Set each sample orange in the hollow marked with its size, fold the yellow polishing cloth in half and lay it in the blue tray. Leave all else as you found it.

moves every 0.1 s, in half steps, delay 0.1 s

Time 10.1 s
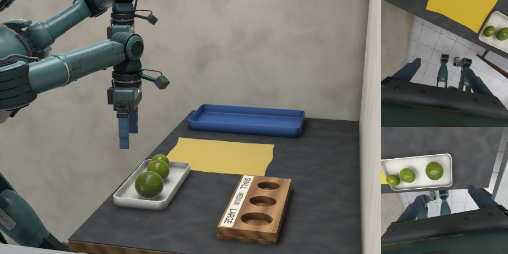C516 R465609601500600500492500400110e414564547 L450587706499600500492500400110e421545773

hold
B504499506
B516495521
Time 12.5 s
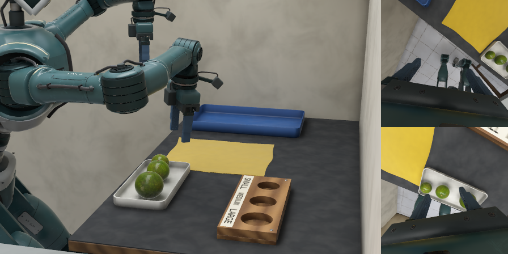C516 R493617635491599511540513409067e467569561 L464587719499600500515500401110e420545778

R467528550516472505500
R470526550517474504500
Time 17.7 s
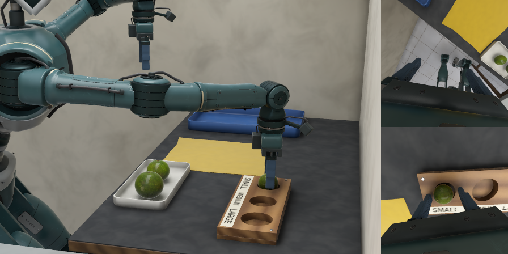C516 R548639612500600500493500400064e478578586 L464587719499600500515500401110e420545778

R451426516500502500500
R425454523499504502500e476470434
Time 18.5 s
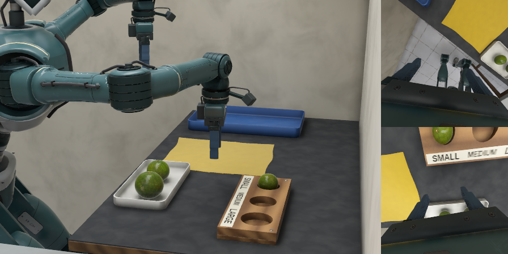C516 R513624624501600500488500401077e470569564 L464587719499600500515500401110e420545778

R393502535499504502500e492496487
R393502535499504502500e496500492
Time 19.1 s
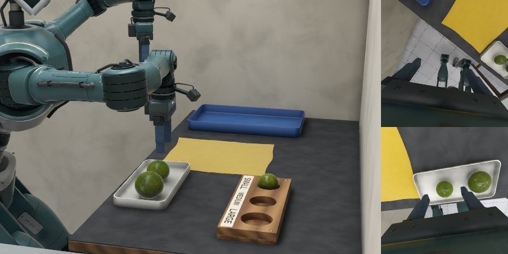C516 R484624634501600500484500401077e467568561 L464587719499600500515500401110e420545778

hold
R499500502
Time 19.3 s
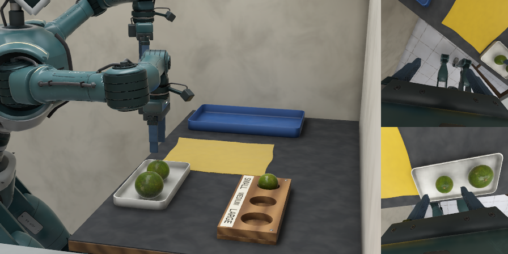C516 R480624636501600500484500401077e468568561 L464587719499600500515500401110e420545778

hold
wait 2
R500528500
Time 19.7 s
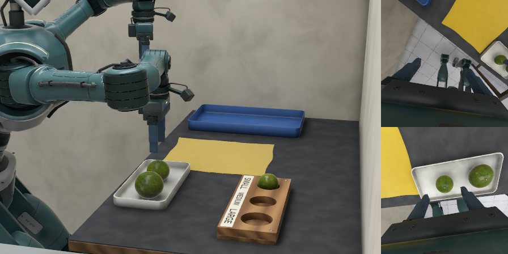C516 R479624636500600500484500401077e468568562 L464587719499600500515500401110e420545778

R502554501
R502562501
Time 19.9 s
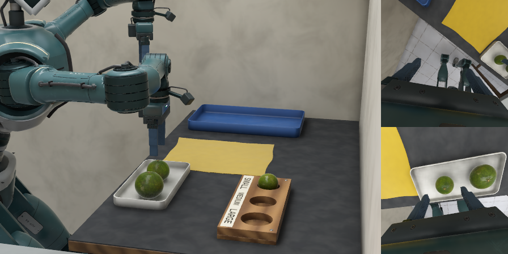C516 R479628636500600500484500401077e468569562 L464587719499600500515500401110e420545778

R502556501
R500552500
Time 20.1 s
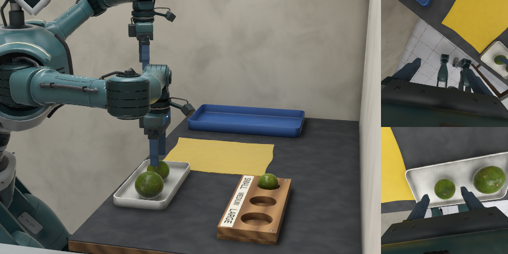C516 R480635636500600500484500401077e469572562 L464587719499600500515500401110e420545778

R500544500500500500473
R500528500
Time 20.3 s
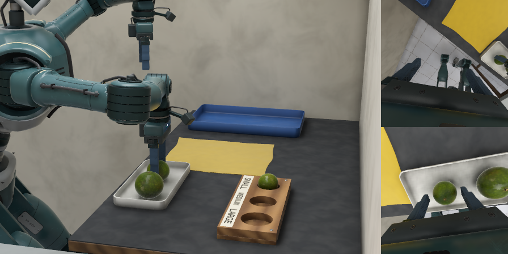C516 R480641636500600500484500401076e469575562 L464587719499600500515500401110e420545778

R500510500
R500502500
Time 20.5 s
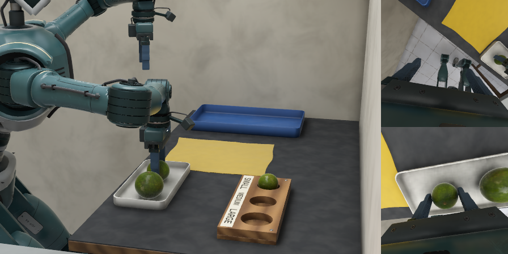C516 R480643636500600500484500401060e469577562 L464587719499600500515500401110e420545778

hold
hold
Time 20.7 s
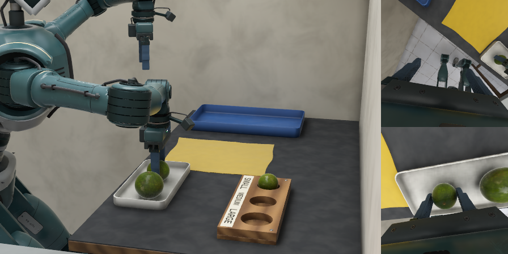C516 R480643636500600500484500401056e469577562 L464587719499600500515500401110e420545778

hold
R504472498
R513446492
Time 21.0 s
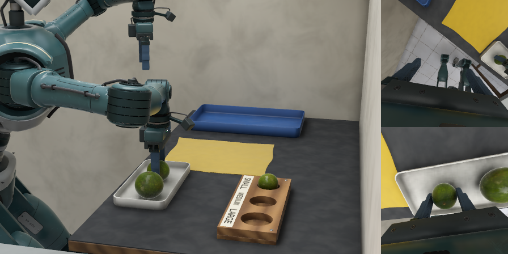C516 R480643636500600500484500401055e469577562 L464587719499600500515500401110e420545778

R539446470500502500500
R563462451e479478470
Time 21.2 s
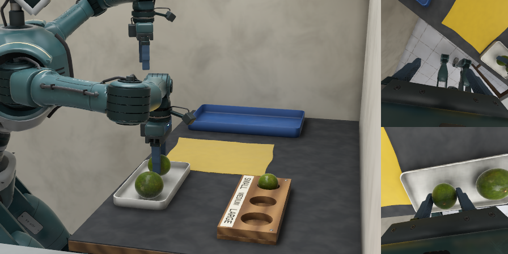C516 R481637635500600500484500401055e468575561 L464587719499600500515500401110e420545778

R580480440500502500500e480484472
R585492436
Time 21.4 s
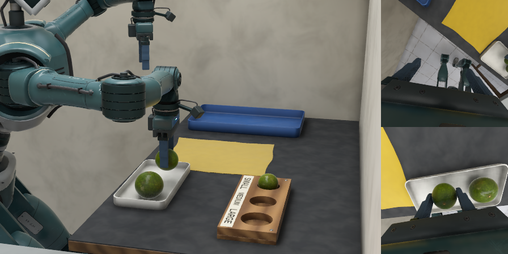C516 R488633630500600500483500401055e466572558 L464587719499600500515500401110e420545778

R585498436500502500500
R585500436
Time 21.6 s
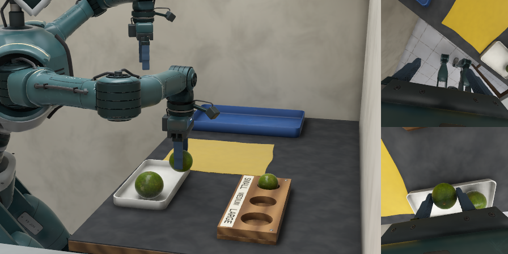C516 R497632623500600500482500402055e464572555 L464587719499600500515500401110e420545778

R588500436498504499500
R585500436
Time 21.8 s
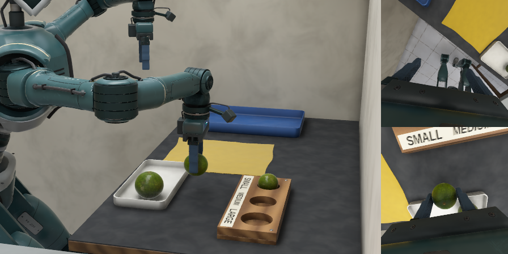C516 R506632616499600501482501402055e463572554 L464587719499600500515500401110e420545778

R585500436499502497500
R588500436499502497500
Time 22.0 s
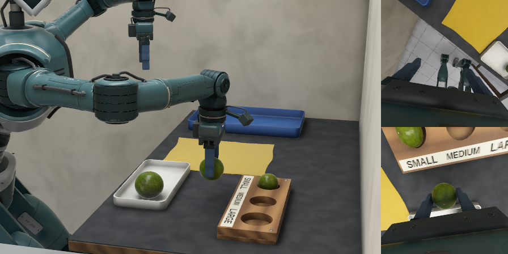C516 R515632608499600500480500402055e464573555 L464587719499600500515500401110e420545778

R588500436
R587502437498502499500
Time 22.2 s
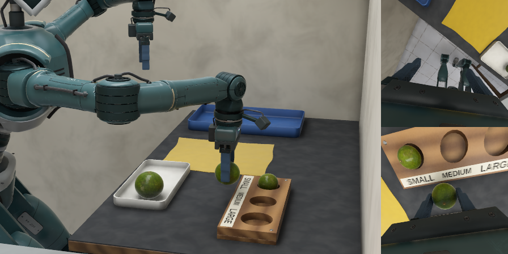C516 R525632601500600500480500402055e465573556 L464587719499600500515500401110e420545778

R576516447
R562530457499502497500
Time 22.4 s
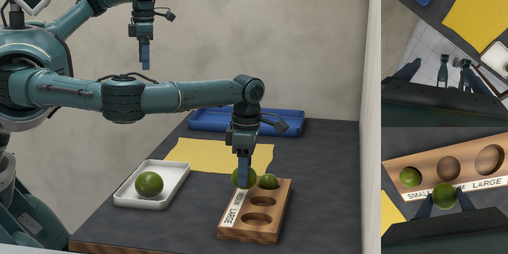C516 R532632596499600500479500402055e467574560 L464587719499600500515500401110e420545778

R535538475
R513538492
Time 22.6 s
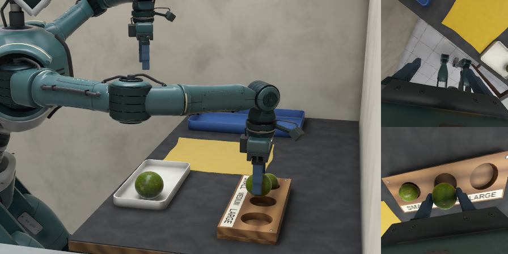C516 R541635589500600500478500402055e470576564 L464587719499600500515500401110e420545778

R503526502
R501512503500500500519
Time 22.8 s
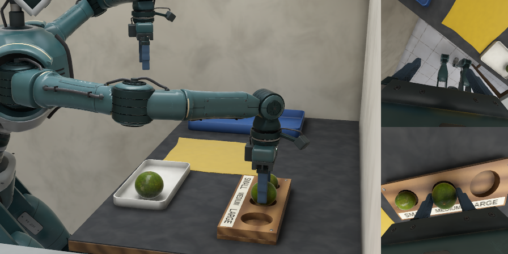C516 R542640588500600500478500402055e471578566 L464587719499600500515500401110e420545778

hold
hold
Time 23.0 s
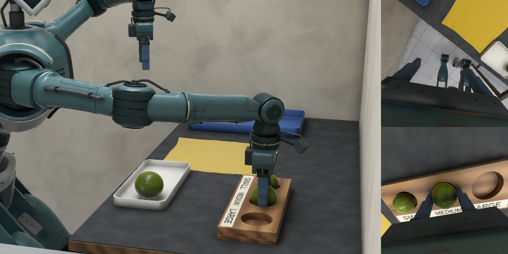C516 R542641588500600500478500402055e471578566 L464587719499600500515500401110e420545778

R500500500
hold
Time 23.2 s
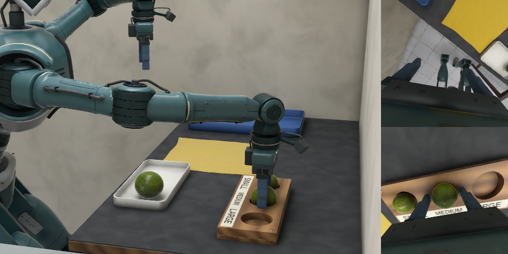C516 R542641588500600500478500402074e471578566 L464587719499600500515500401110e420545778

hold
R500472500
R496442499500500500513
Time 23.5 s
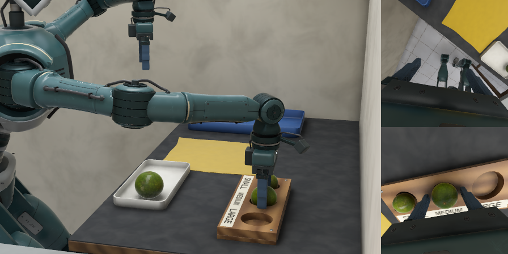C516 R542641588500600500478500402074e471578566 L464587719499600500515500401110e420545778

R477424506500502500500
R453424513e474458459
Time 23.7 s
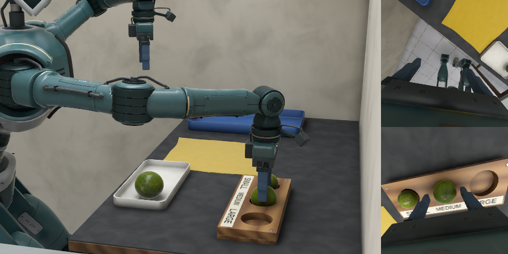C516 R542637588500600500478500402074e470576565 L464587719499600500515500401110e420545778

R426452521
R406482527499502502500
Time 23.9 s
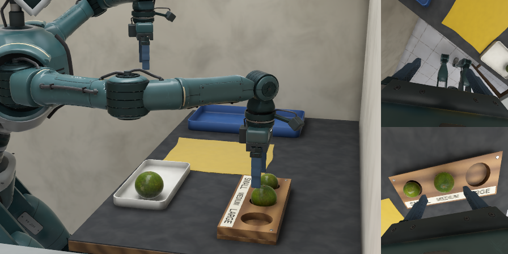C516 R538627589501600500477500403087e468571561 L464587719499600500515500401110e420545778

R399498530501504503500
R395500532
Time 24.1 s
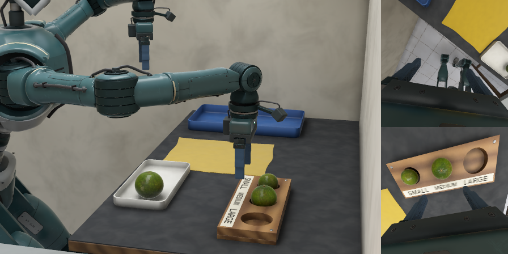C516 R530624591501600500477500403087e463570554 L464587719499600500515500401110e420545778

R395500532502502501500
R395502532
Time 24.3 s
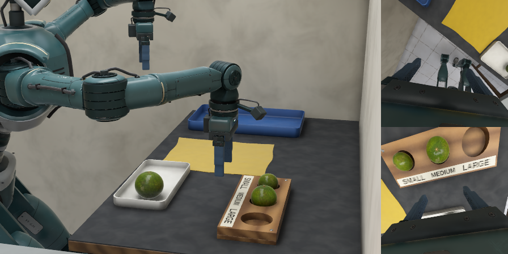C516 R517624596501600500475500403087e458570548 L464587719499600500515500401110e420545778

R394502531501504503500
R394502531
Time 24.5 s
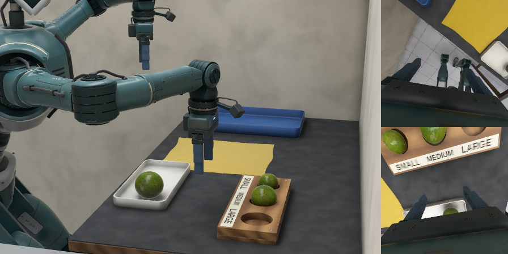C516 R508624598501600500475500403087e454570544 L464587719499600500515500401110e420545778

R396502530501502503500e474496481
R402502529501502503500
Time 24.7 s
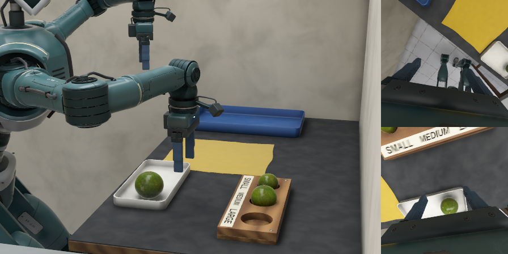C516 R494624602501600500473500404087e450571541 L464587719499600500515500401110e420545778

R419502526
R443500518499502502500
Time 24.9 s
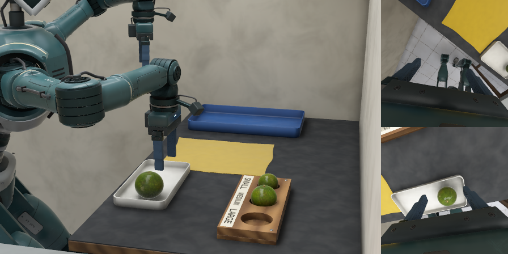C516 R483624606501600500473500404087e448570539 L464587719499600500515500401110e420545778

R468502508
hold
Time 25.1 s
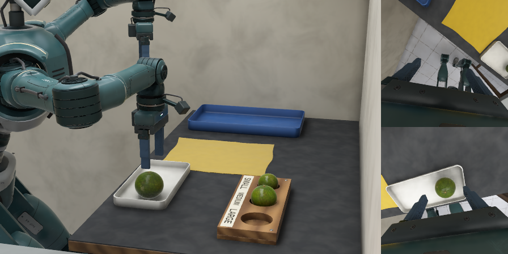C516 R477624608501600500472500404087e447570539 L464587719499600500515500401110e420545778

R499500502502500501500
hold
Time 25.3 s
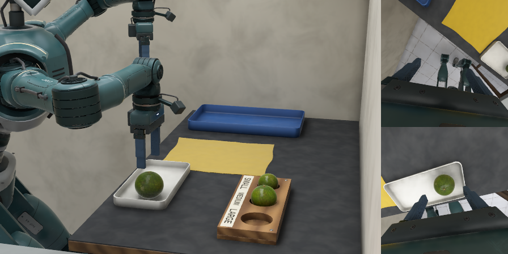C516 R475624608500600499472500404087e447570539 L464587719499600500515500401110e420545778

R500500500
hold
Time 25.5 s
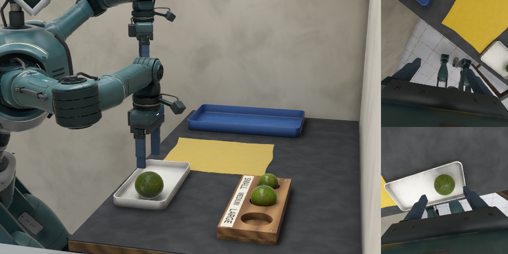C516 R475624608500600500472500404087e447570539 L464587719499600500515500401110e420545778

R500514500
R502538501
